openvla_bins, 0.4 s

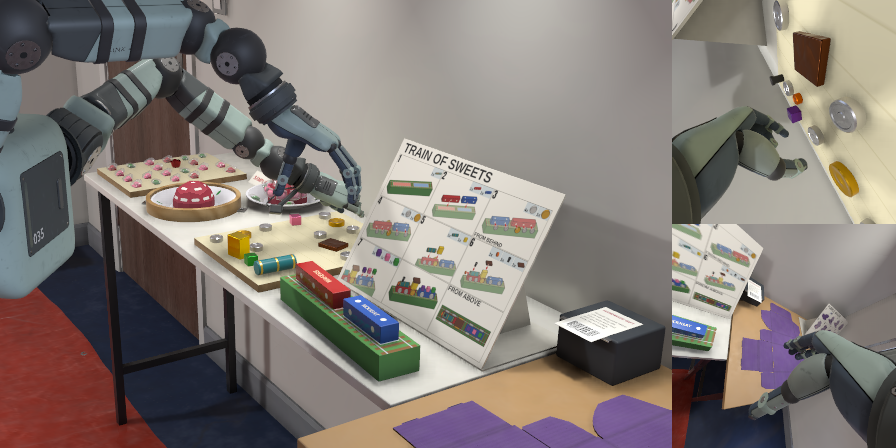R -27 -44 1217, -1 95 32, 99 5 -12, 81, tips 13 -10 103, 18 89 104, 3 90 105, -11 90 102. L 31 -26 1979, 44 39 81, -82 -19 54, 24, tips 13 -14 104, 13 -65 105, 5 -37 62, -8 -34 55. Base. Camera 685, 1 -95 -33

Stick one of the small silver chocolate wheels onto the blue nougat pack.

128 128 128 128 128 128 255 128 128 128 128 128 128 128 128 128 128 128 128 129 130 130 128 128 128 78 128 128 128 128 128 128 128 128 128 128 128 128 128 128 128
